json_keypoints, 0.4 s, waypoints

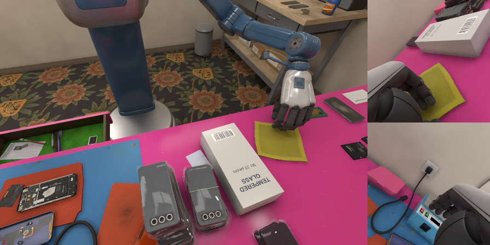R 747 -273 1023, 10 -1 -100, 100 1 10, 136, tips 21 -16 175, 30 148 177, 6 149 178, -18 150 173, -40 147 146. L 645 566 794, 4 -3 -100, -90 44 -5, 30, tips 22 -41 176, 30 -91 178, 6 -93 178, -18 -95 173, -39 -97 155. Camera 1014 84 1327, -64 17 -75, 27 96 -1
{"right": {"points": [735.2, -271.9, 1142.5, 669.2, -273.0, 1015.5, 824.7, -272.1, 1030.8], "thumb": [21.2, -15.5, 175.3], "index": [29.9, 148.5, 177.0], "middle": [5.6, 149.2, 177.9], "ring": [-17.8, 149.7, 172.7], "little": [-39.9, 147.0, 145.9]}, "left": {"points": [639.6, 568.9, 913.4, 622.3, 576.4, 792.3, 666.8, 554.7, 794.8], "thumb": [21.8, -41.4, 176.2], "index": [29.6, -91.4, 177.8], "middle": [6.0, -93.1, 177.8], "ring": [-17.5, -94.5, 172.7], "little": [-39.5, -97.2, 155.0]}}

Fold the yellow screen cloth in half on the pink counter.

{"left": {"points": [639.3, 568.9, 899.3, 620.6, 577.2, 778.2, 667.9, 554.1, 780.8], "thumb": [21.2, -39.2, 176.6], "index": [29.6, -93.5, 177.7], "middle": [6.0, -93.0, 177.8], "ring": [-17.6, -94.4, 172.7], "little": [-39.4, -97.5, 154.9]}}
